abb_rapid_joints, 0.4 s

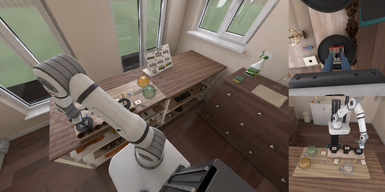R joints -27 40 106 0 34 125, 530 241 106, 1 0 -100, -99 14 -1, 21. Torso joints 543. Base. Head -40 49. Camera -16 100 791, 50 -42 -76, -64 -77 0
MoveAbsJ [-27.2,40.1,105.8,-0.1,33.6,125.5], vmax, fine, tool0;
g_MoveTo 21.0;
Set_torso [543.1];
Set_base [0.0,0.0,0.0];
Set_head [-40.0,49.1];

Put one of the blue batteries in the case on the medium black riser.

MoveAbsJ [-23.8,33.3,110.5,-0.4,36.0,118.3], vmax, fine, tool0;
g_MoveTo 25.0;
